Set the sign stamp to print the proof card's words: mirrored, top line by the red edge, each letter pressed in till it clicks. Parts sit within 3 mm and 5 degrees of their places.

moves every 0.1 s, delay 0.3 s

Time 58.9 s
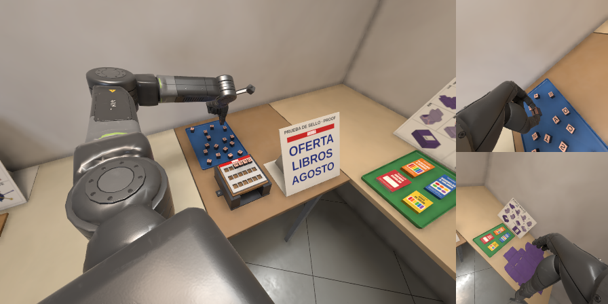C546 R642491271500600500579500561096t515488623i521606624m504606625r487607622l472604602e599496204 L494619411500600501532501405005t515468624i516440625m506456565r490459557l479460552e434552351 E552547

L513501425498496501500e511501507
L513502429499496501500e519501510
L511504441
L508507457499498500500
L505508474
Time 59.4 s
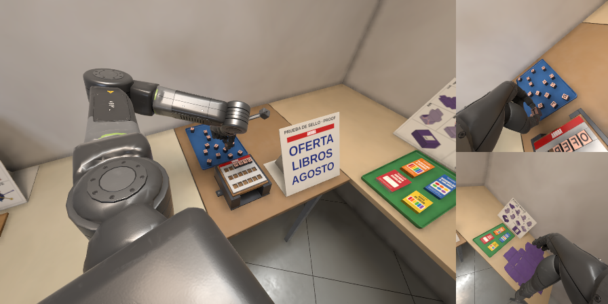C546 R642491271500600500579500561096t515488623i521606624m504606625r487607622l472604602e599496204 L501619373500600501538501407005t515468624i516440625m506455563r490458556l478458551e432553350 E552547

L502506487
L500503495499500501500
hold
hold
hold
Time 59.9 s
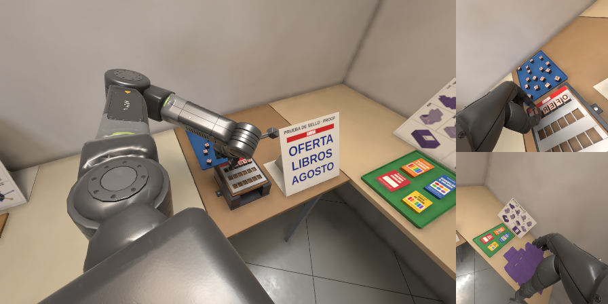C546 R642492271500600500579500561096t515488623i521606624m504606625r487607622l472604602e598496204 L503622358501600501540501408005t515468624i516440625m506455563r490458556l478458551e440555354 E552547

hold
hold
L501499499
hold
hold
L500499499
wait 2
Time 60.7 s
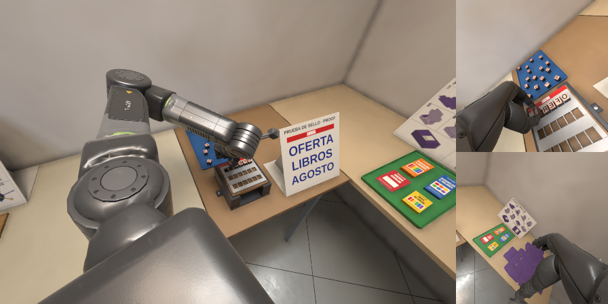C546 R642492271500600500579500561096t515488623i521606624m504606625r487607622l472604602e599496204 L503622358500600500540500408005t515468624i516440625m506455563r490458556l478458551e441555354 E552547

hold
hold
L500499499
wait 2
L499502499500498500500
L498505500500497500500
L499507500
L500506499500499500500
L500505498
L500504498
